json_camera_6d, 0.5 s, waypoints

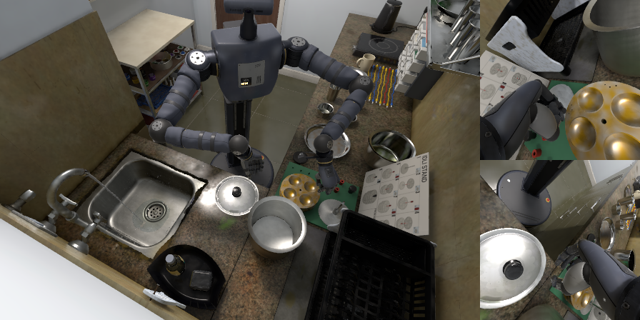R 49 64 1065, 17 88 45, 34 -48 81, 22, tips 16 29 124, 21 65 125, 4 67 125, -12 67 122, -28 69 109. L 350 132 1045, -1 58 81, -35 -76 54, 0, tips 21 -44 80, 17 -47 124, 6 -44 75, -10 -40 66, -22 -39 60. Base. Camera 1028, 1 -59 -81
{"right": {"position": [0.049, 0.064, 1.065], "rotation": [-0.926, -0.015, 0.376, 0.337, -0.480, 0.810], "gripper": 0.022, "thumb": [0.016, 0.029, 0.124], "index": [0.021, 0.065, 0.125], "middle": [0.004, 0.067, 0.125], "ring": [-0.012, 0.067, 0.122], "little": [-0.028, 0.069, 0.109]}, "left": {"position": [0.350, 0.132, 1.045], "rotation": [-0.936, 0.278, -0.216, -0.352, -0.762, 0.544], "gripper": 0.000, "thumb": [0.021, -0.044, 0.080], "index": [0.017, -0.047, 0.124], "middle": [0.006, -0.044, 0.075], "ring": [-0.010, -0.040, 0.066], "little": [-0.022, -0.039, 0.060]}, "base": [0.000, 0.000, 0.000]}

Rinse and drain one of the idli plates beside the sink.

{"right": {"position": [0.081, 0.055, 1.074], "rotation": [-0.941, 0.291, 0.172, 0.056, -0.368, 0.928], "gripper": 0.024, "thumb": [0.015, 0.027, 0.125], "index": [0.021, 0.067, 0.125], "middle": [0.004, 0.066, 0.126], "ring": [-0.012, 0.068, 0.122], "little": [-0.028, 0.069, 0.109]}, "left": {"position": [0.350, 0.132, 1.045], "rotation": [-0.936, 0.278, -0.216, -0.352, -0.762, 0.543], "gripper": 0.000, "thumb": [0.021, -0.044, 0.080], "index": [0.017, -0.048, 0.125], "middle": [0.006, -0.044, 0.074], "ring": [-0.010, -0.040, 0.066], "little": [-0.022, -0.039, 0.060]}, "base": [0.000, 0.000, 0.000]}
